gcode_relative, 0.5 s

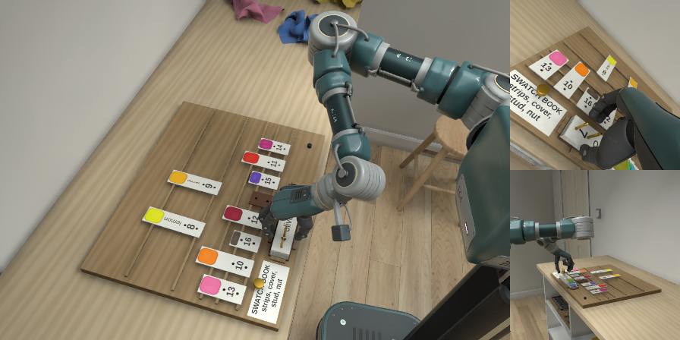R 407 21 75, 0 -2 -100, 100 -2 0, 42, tips 15 18 125, 24 75 125, 6 75 125, -10 40 60, -22 41 53. Base. Camera 442 506 815, 6 -65 -75, -98 -17 7

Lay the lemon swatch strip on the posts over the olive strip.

G91 G1 X75.4 Y-0.3 Z24.8 A0.5 B0.4 C33.6 S42.8
M100 (middle) 1.0 0.4 0.0
M100 (ring) 0.1 -0.1 2.5
M100 (little) 0.2 -0.5 2.7
